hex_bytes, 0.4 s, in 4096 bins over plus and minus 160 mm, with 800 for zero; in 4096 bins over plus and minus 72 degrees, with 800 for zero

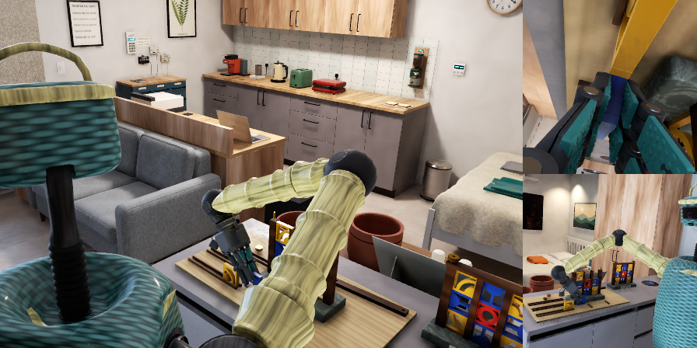R -8 744 1118, 46 77 -43, 68 0 73, 11. Base. Camera 821, 1 36 93, 100 -4 0

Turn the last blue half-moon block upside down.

8488018588057F6800FFF800800800
